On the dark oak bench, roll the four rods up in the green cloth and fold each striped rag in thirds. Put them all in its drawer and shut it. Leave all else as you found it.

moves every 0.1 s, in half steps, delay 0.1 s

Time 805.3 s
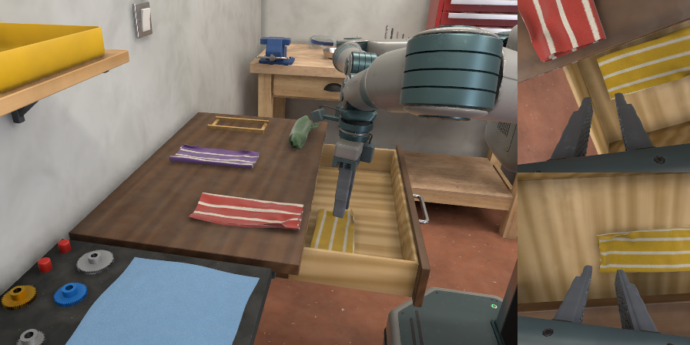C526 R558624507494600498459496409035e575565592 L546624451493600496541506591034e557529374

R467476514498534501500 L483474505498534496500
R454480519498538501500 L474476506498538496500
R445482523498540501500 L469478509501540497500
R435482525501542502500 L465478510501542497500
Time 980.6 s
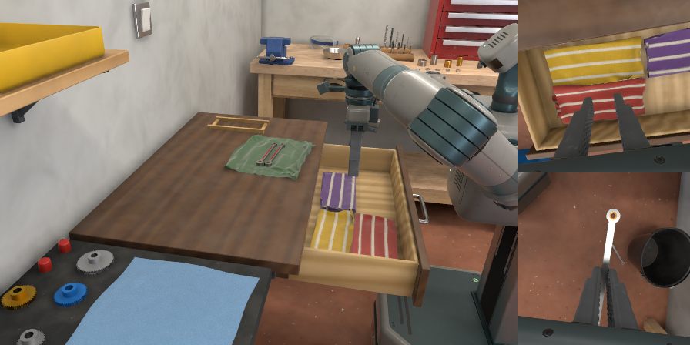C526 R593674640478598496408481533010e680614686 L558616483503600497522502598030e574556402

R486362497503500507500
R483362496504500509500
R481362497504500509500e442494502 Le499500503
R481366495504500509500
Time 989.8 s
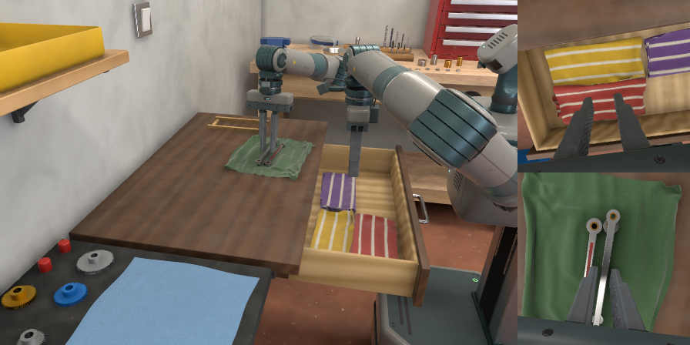C526 R506628541497600492405500532019e569582602 L558616482503600498522502598030e574557402

R503488503
R502478506
R502464506
R503454507
R505452507
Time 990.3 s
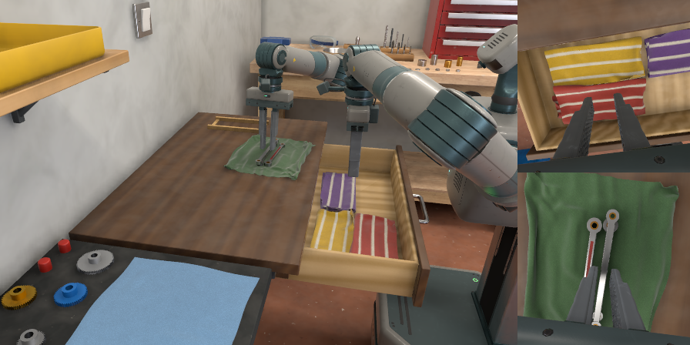C526 R506625542497600492405500532019e570581601 L558616483503600498522502598030e574557402

R505456507
R504470505
hold
hold
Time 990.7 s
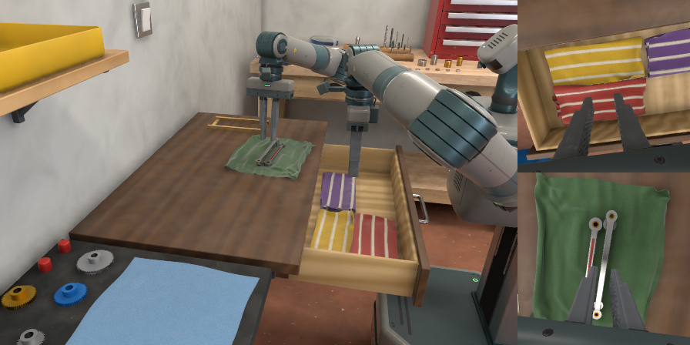C526 R507618542497600492405500532019e571577600 L558616482503600498522502598030e574557402

hold
R511492511501500502500
R523488519502500504500
R535484533500500506500
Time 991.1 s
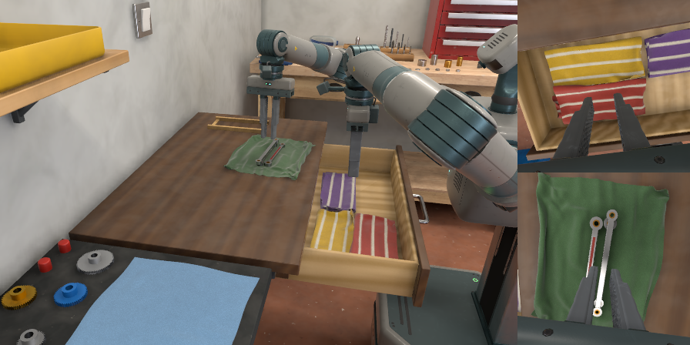C526 R508617544497600492405499532019e571576602 L558616482503600498522502598030e574557402

R543484540501500508500
R549488549501500508500
R551492554501500508500
R555496564501500508500
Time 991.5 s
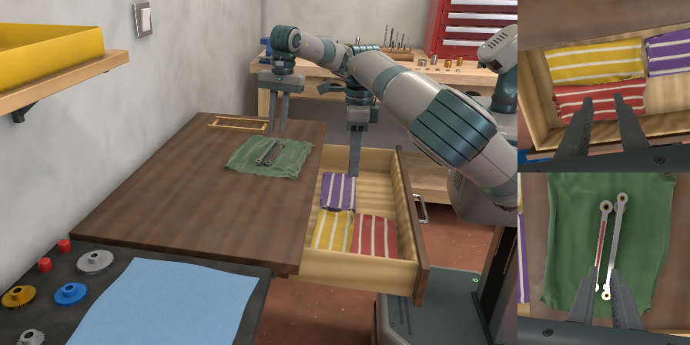C526 R514615550492599493405495532019e574575611 L558616483503600498522502598030e574557402

R558498571501498508500e541498591
R564498579503498507500
R567498587503498507500
R570498594503498507500
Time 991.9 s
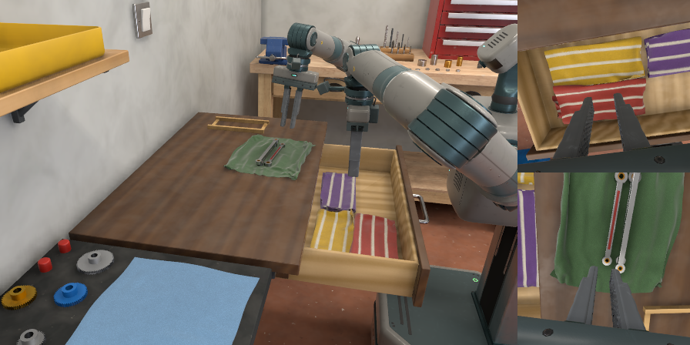C526 R523615561487599494406489531019e581575627 L558616483503600498522502598030e574556402

R572498600503496507500
R575498605504496509500
R576500609504496509503
R578500613504496509500
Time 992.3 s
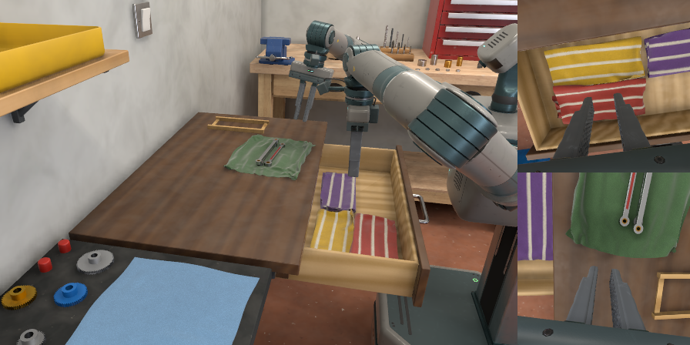C526 R536615580480598496406482529022e596577648 L558616483503600498522502598030e574556402

R578500613503496507500
R579500615505494507500
R579500615505494507500e607522583
R576500613506494508500
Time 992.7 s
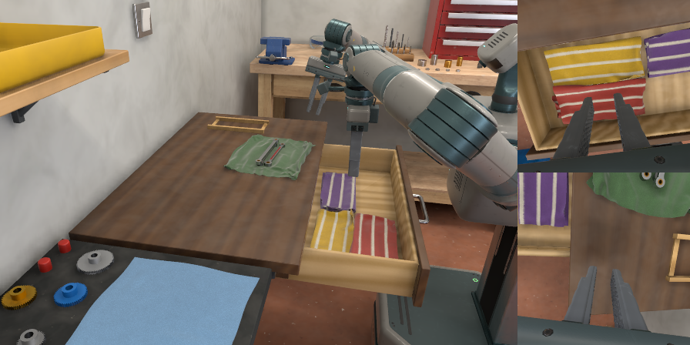C526 R547615597476597497406477526022e608580661 L558616483503600498522502598030e574556402

R574500610506494508500
R571500607505494507500
R569500603505494507500
R565500598505494507500
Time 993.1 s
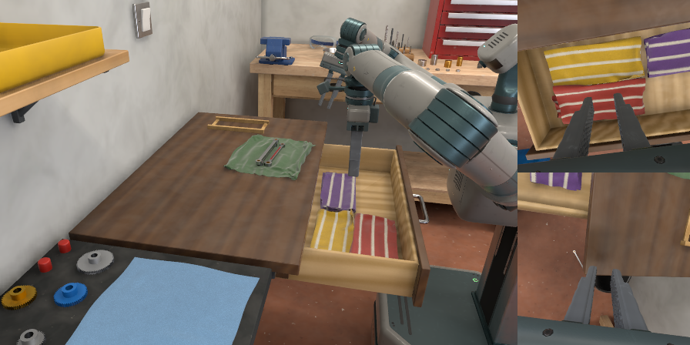C526 R559615615471596499407472522022e627585673 L558616483503600498522502598030e574557402

R561500594507494506500
R556500587506494504500
R551500580506494504505
R545500572505494502500
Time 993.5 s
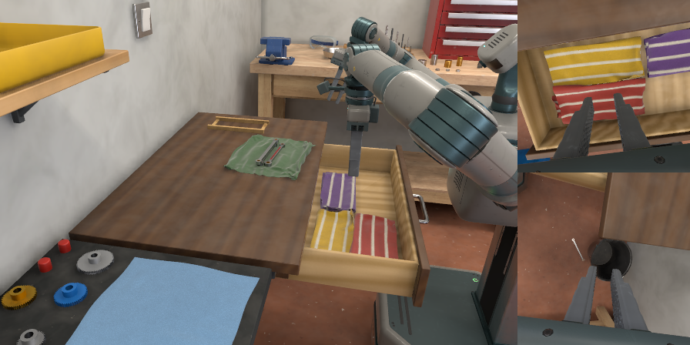C526 R569616631467594500407468518022e644591681 L558616483503600498522502598030e574557402

R540500564505494502500
R532500551505496502500
R524500542505496502500
R518508532504494500500
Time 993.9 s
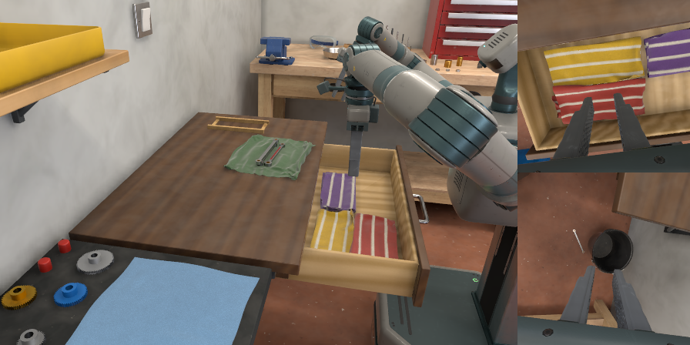C526 R576616642465594502407465514027e657596684 L558616483503600498522502598030e574557402

R515518524506494498500
R513534521506494498500
R512552519506494498500e532516504
R510570518506492498500
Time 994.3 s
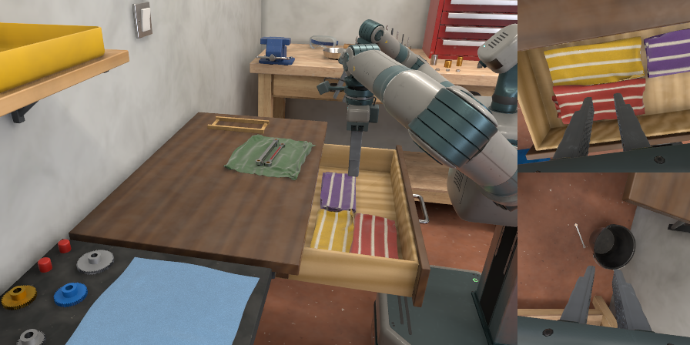C526 R578621646466594503406466509027e662599685 L558616483503600498522502598030e574557402

R510584518506492498500
R509600516507490495500
R509612516507492495500
R508624514507492495500
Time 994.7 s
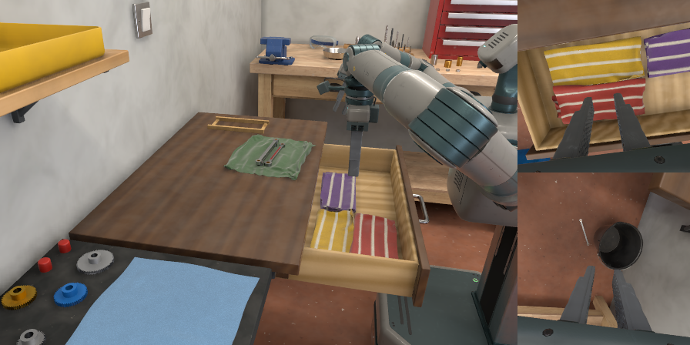C526 R579637649468595505405468503027e668603686 L558616483503600498522502598030e574557402

R510632513507492495500
R509638511507490495500
R509640511507490495500
R508642510508490494500
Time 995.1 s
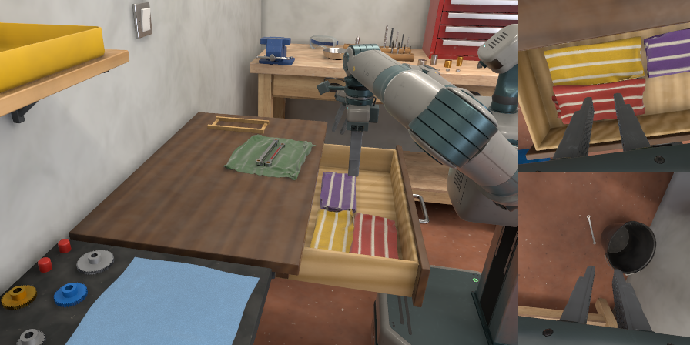C526 R580660652471596507404471497027e673609686 L558616483503600498522502598030e574557402

R506642510507492495500
R506638508506492493500
R508634508506492493500
R508626508507492495500e481518501
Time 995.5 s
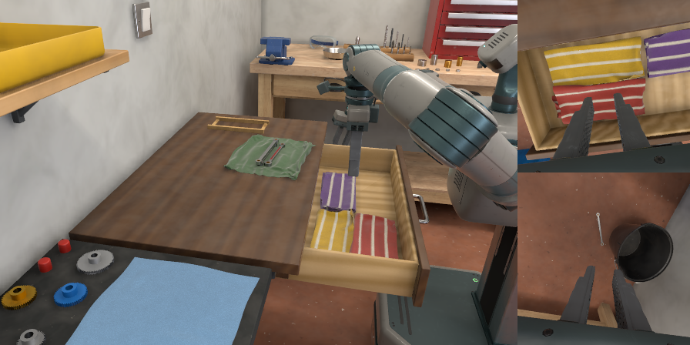C526 R580681653474596509403475492027e673612686 L558616483503600498522502598030e574557402

R508614508505494496500
R504578505504496498500
hold
hold
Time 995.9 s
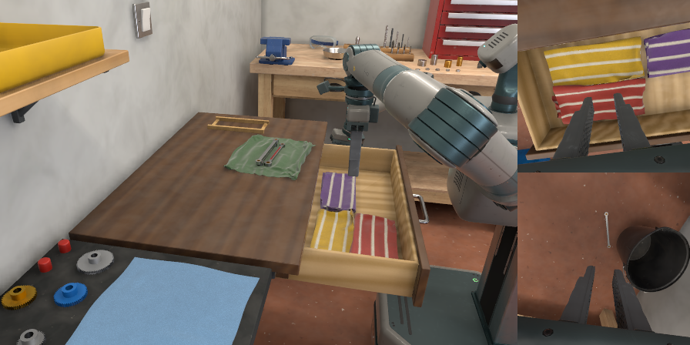C526 R581699654476597511403478489027e671615686 L558616483503600498522502598030e574557402

hold
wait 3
R499498498
R498498496
hold
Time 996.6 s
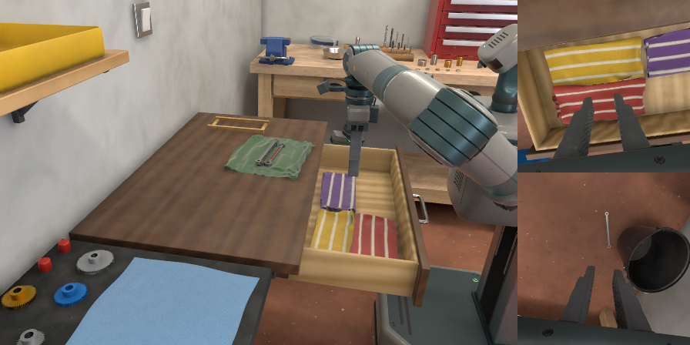C526 R581700654476597511403477488027e670616686 L558616483503600497522502598030e574557402

hold
hold
R503524501501498497500
R503552503503496497500
R504566505503496497500
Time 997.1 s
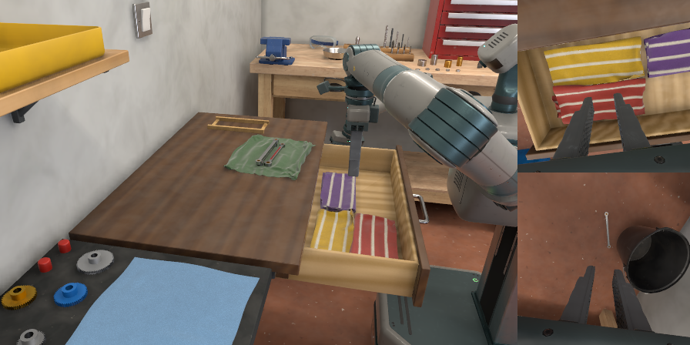C526 R581701654477597511403478488027e669616686 L558616483503600498522502598030e574557402

R503558503
R503536501502498499500
R503518501
hold
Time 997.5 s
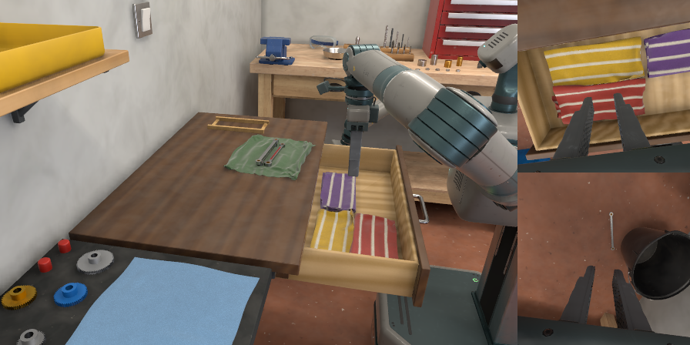C526 R581710655478597512403480486027e667618686 L558616483503600497522502598030e574557402

hold
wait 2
R500498500
R500504500e496506500 Le499506503
R500512500e496514500 L501498497e501510502
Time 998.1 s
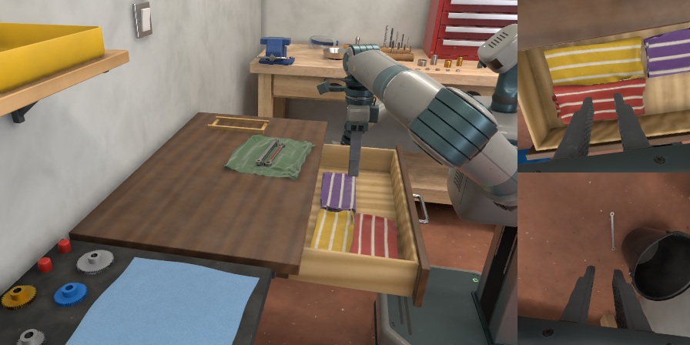C526 R581711655478597512403480486027e667619686 L558616483503600497522502598030e574557402

R499520498e497524499 Le503516503
R501528497e498532501 L502496499e505520507
R502536499e498540501 Le506526508
R502542499e498546501 Le508528508
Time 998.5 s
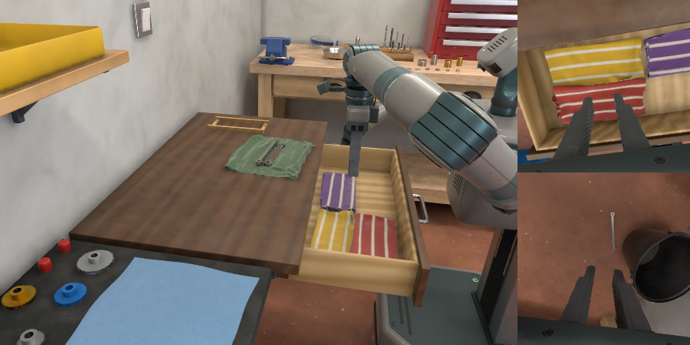C526 R581715655478597512403480486027e667624686 L558616483503600498522502598030e575560402

R502546499e498550501 Le508530510
R502548499e498552501 Le508532510
R500550500e498554501 Le508534510
R500550500e498552501 L501498497e508532510
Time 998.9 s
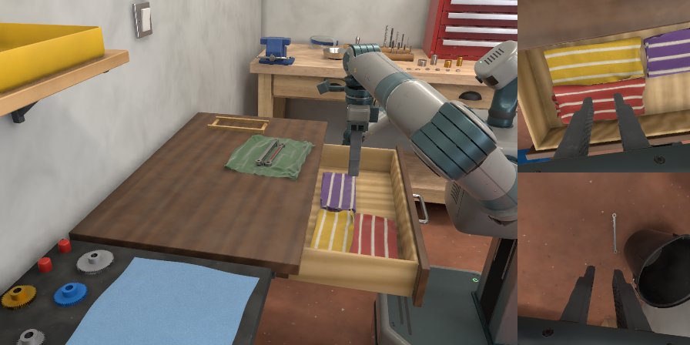C526 R581722655478597512403480486027e667630686 L558616483503600498522502598030e576564403

R500546500e498550501 Le506530510
R501542497e498544501 L501500497e506528510
R501534497e498538501 Le504524509
R501528497e498532501 Le503520507
